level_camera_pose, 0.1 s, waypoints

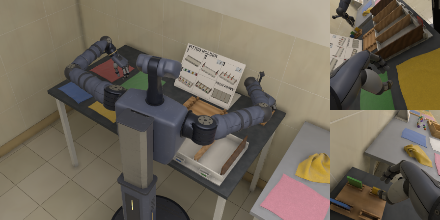R 634 1228 1446, 23 93 30, 80 0 -60, 23, tips 15 28 124, 24 66 126, 6 66 126, -10 40 66, -21 39 60. L -239 1152 1625, 0 100 0, -88 0 48, 26, tips 15 -27 124, 23 -68 125, 6 -67 125, -10 -40 66, -21 -39 59. Base. Camera 1336, 2 66 75, 100 -2 0
R658807612523593530580500440023t500500500i500500500m500500500r500500500l500500500 L440788656500600500412500548026t500500500i500500500m500500500r500500500l500500500 B500500500

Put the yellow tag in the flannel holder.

R659808612523593530580500440024t499499500i500501499 Lt500501500l500500499
